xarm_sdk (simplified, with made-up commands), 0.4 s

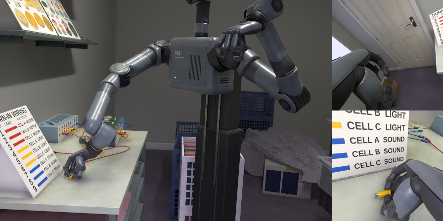R 641 -91 819, 37 9 -93, 8 -99 -7, 2, tips 17 32 107, 25 57 109, 6 44 75, -13 40 67. L 392 441 1298, 20 -2 -98, -97 11 -20, 10, tips 18 -28 107, 26 -65 109, 6 -44 75, -13 -40 67. Base. Camera 1233 1112 1307, -66 -74 -16, -75 66 4
right.set_servo_cartesian([641.3, -91.4, 819.0, -175.6, -21.9, 2.8])
right.set_gripper_position(22)
right.move_thumb(17.0, 31.5, 107.2)
right.move_index(24.9, 57.2, 109.1)
right.move_middle(5.6, 43.8, 74.6)
right.move_ring(-13.1, 40.3, 66.6)
left.set_servo_cartesian([391.6, 440.7, 1298.0, -168.4, 0.0, -96.2])
left.set_gripper_position(90)
left.move_thumb(17.6, -27.7, 107.3)
left.move_index(25.6, -64.8, 108.7)
left.move_middle(5.6, -43.9, 74.6)
left.move_ring(-13.1, -39.7, 66.9)
base.move(0.0, 0.0, 0.0)

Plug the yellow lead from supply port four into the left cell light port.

right.set_servo_cartesian([641.3, -91.3, 818.6, -175.6, -21.9, 2.8])
right.set_gripper_position(0)
right.move_thumb(18.0, 35.5, 106.3)
right.move_index(24.9, 53.2, 107.1)
right.move_middle(5.6, 43.8, 71.6)
right.move_ring(-13.1, 40.3, 63.6)
left.set_servo_cartesian([391.8, 440.8, 1297.9, -168.4, 0.0, -96.2])
left.set_gripper_position(91)
left.move_thumb(17.3, -28.1, 106.7)
left.move_index(25.5, -65.3, 108.3)
left.move_middle(5.6, -43.9, 74.5)
left.move_ring(-13.4, -40.5, 66.4)
